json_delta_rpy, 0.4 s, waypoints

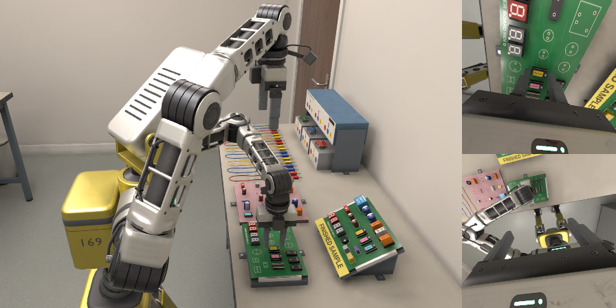R 337 52 476, 0 0 -100, 0 -100 0, 110. L 390 99 48, 0 0 -100, 100 -5 0, 36. Base. Camera 149 -753 793, 11 88 -46, 99 -12 1

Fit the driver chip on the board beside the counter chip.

{"right": {"position": {"x": -0.1, "y": 0.0, "z": -0.1}}, "left": {"position": {"x": -17.2, "y": 76.4, "z": 10.0}, "rotation": {"roll": 0.1, "pitch": 0.0, "yaw": 0.0}}}
